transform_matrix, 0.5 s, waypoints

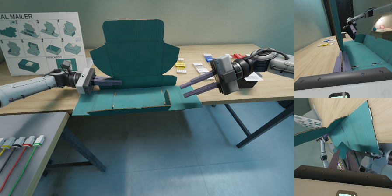R 486 -141 858, -9 89 -45, -48 -44 -76, 26. L 578 139 827, 10 -99 -12, -99 -10 -3, 2. Base. Head 1 46. Camera 150 1 1161, 70 1 -72, 2 -100 0
right matrix: 0.874 -0.477 -0.092 0.486 -0.146 -0.440 0.886 -0.141 -0.463 -0.761 -0.454 0.858; gripper: 0.026
left matrix: -0.016 -0.995 0.103 0.578 -0.125 -0.100 -0.987 0.139 0.992 -0.029 -0.123 0.827; gripper: 0.002
base: 0.000 0.000 0.000
head: 0.019 0.800

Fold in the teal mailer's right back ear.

right matrix: 0.852 0.515 -0.094 0.525 0.307 -0.346 0.887 -0.158 0.424 -0.784 -0.453 0.858; gripper: 0.000
left matrix: -0.019 -0.995 0.102 0.578 -0.128 -0.098 -0.987 0.139 0.992 -0.032 -0.125 0.826; gripper: 0.000
head: 0.021 0.799
